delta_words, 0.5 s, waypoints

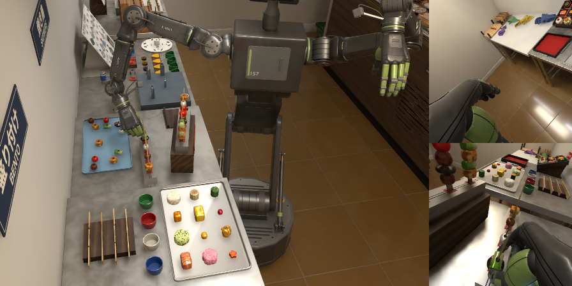R -262 1077 1384, 40 91 10, 24 0 -97, 17, tips 15 23 124, 15 67 126, 7 44 68, -10 41 61, -21 40 55. L 503 608 1060, 0 100 0, 5 0 100, 96, tips 15 12 123, 21 -106 124, 4 -106 125, -13 -107 122, -28 -104 102. Base. Camera 1161, 2 63 78, 100 -3 0

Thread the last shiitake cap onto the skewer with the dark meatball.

R left 35 up 15 away 2 cw 1 open 23t500486500i500518500m500499503r500500502l500500502 L right 0 B500500500
